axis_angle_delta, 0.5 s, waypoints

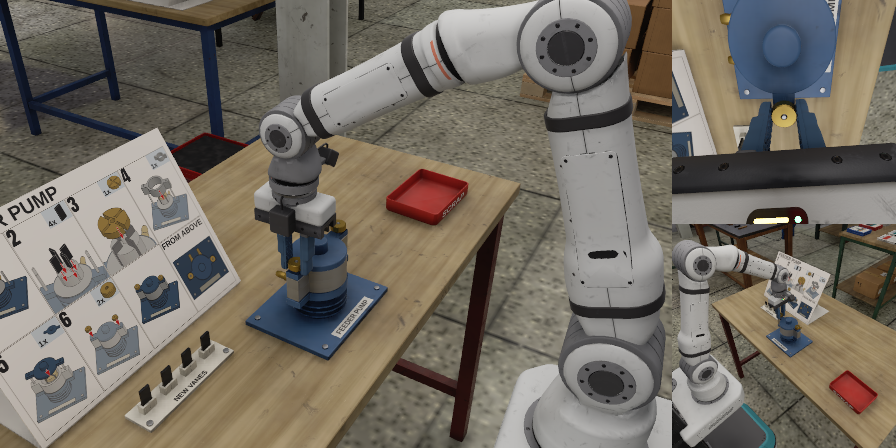R 513 -4 133, 0 0 -100, -100 3 0, 23. Camera 113 694 725, 36 -76 -55, -90 -44 0

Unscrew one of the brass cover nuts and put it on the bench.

position: -0.1 0.0 0.0; rotation: 0.00 0.01 1.00 61.4; gripper: 0.0
